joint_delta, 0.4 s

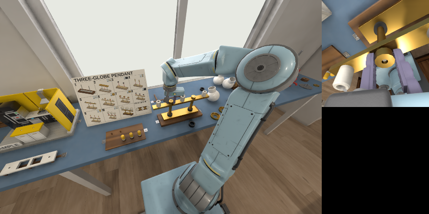R joints 66 26 79 112 -50 78 21, 458 -37 1018, 0 0 -100, -31 -95 0, 27. Torso joints 437. Base. Camera 18 159 1429, 69 -23 -69, -32 -95 0

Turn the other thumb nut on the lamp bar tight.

R430442361485587462960481 T501 B500500500
